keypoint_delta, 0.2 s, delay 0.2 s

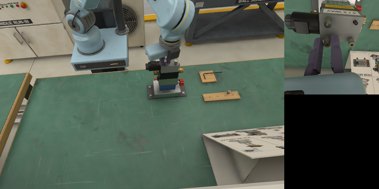R 67 438 440, -2 99 12, 94 -2 35, 16. Base. Camera 654, -5 83 56, 100 5 0

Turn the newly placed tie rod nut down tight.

R492498521527501448488502489 B500500500
